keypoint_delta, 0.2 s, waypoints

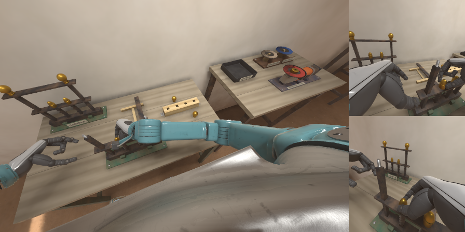R -236 462 184, -52 81 -27, -47 -2 88, 7, tips 18 31 124, 17 60 125, 7 45 63. L -375 431 128, 66 71 25, 35 0 -94, 37, tips 15 -11 124, 15 -83 126, 6 -44 74. Base. Head -21 57. Camera 634, 0 84 54, 100 0 0

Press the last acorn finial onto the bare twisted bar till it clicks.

R500517500499502506506503494t501529488i504472487m500500500 L499501501499499503502499495t499500500i500500500m500500500 B500500500 E500500
